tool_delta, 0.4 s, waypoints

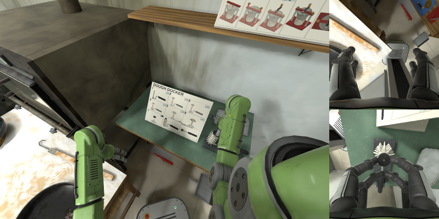R 320 664 374, 0 100 0, 36 0 93, 23, tips 18 -20 147, 18 20 146, -18 6 142, -18 -6 142. L -283 684 226, 0 100 0, 97 0 24, 126, tips 18 74 147, 18 -74 147, -18 -74 147, -18 74 147. Base. Camera 813, 0 77 64, 100 0 0

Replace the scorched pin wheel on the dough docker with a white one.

R501493500500500545485t501513495i499483494m500498499r500504498 L500500500500500500500 B500500500
